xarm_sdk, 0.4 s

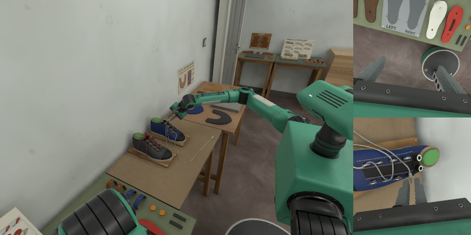R 788 -332 139, 65 -2 -76, 76 -6 65, 12. L 456 533 367, 0 0 -100, 0 -100 0, 110. Base. Camera 314 599 817, 35 -76 -54, -91 -41 -2
right.set_servo_cartesian([787.9, -332.3, 139.3, 139.8, -1.3, 86.9])
right.set_gripper_position(89)
left.set_servo_cartesian([455.7, 532.9, 367.4, 179.9, 0.1, 0.0])
left.set_gripper_position(850)
base.move(0.0, 0.0, 0.0)

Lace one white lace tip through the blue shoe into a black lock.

right.set_servo_cartesian([798.6, -336.9, 123.9, 139.7, -3.8, 88.8])
left.set_servo_cartesian([455.7, 532.4, 367.6, 179.9, 0.1, 0.0])
base.move(0.0, -0.2, 0.0)
